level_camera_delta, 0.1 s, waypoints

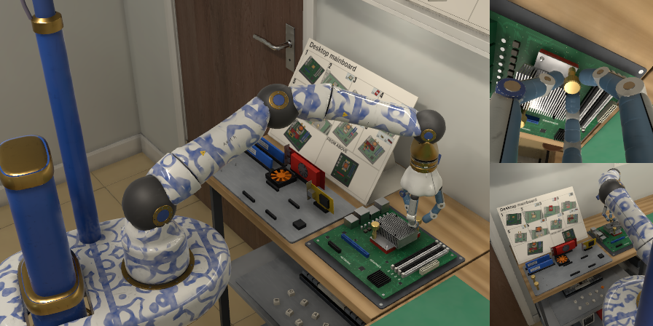R 358 1142 1385, 0 100 0, 49 0 -87, 22, tips 0 -19 146, 18 8 146, -14 11 146. Base. Camera 1212, -2 57 82, 100 4 0

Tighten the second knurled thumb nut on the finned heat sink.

R500500500500500500502t500499500i499501500m496500501 B500500500
